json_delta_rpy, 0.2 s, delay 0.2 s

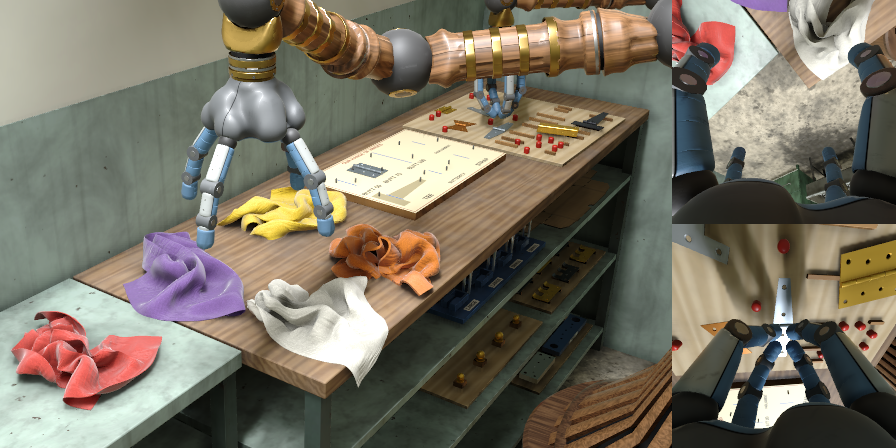R 575 -390 63, -11 3 -99, -66 74 9, 15, tips 0 -18 179, 17 0 179, 0 17 179, -18 0 179. L 519 799 260, 0 0 -100, 0 -100 0, 195, tips 0 110 179, 110 0 179, 0 -110 179, -110 0 179. Base. Camera -95 1694 746, 43 -79 -43, -87 -49 2

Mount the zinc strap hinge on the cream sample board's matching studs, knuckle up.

{"right": {"position": {"x": -0.1, "y": -0.1, "z": 0.3}}, "left": {"position": {"x": 0.1, "y": 0.4, "z": -0.3}}}
